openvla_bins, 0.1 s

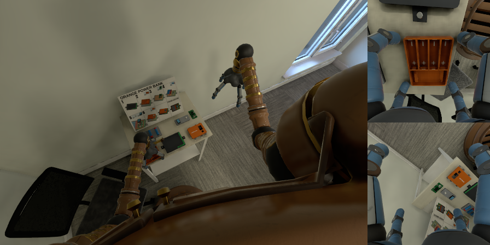R 290 -196 989, 0 49 87, -93 32 -18, 195, tips 0 -110 179, 109 0 179, 0 109 179, -109 0 179. L -232 229 1094, 0 49 87, 97 23 -12, 152, tips 0 86 179, 86 0 179, 0 -86 179, -86 0 179. Base. Camera 1086, 0 -48 -87

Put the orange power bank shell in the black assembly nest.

128 128 128 128 128 128 255 128 128 128 128 128 128 128 128 128 128 128 128 128 128 128 128 128 128 194 128 126 128 126 128 128 128 130 128 131 128 128 128 128 128
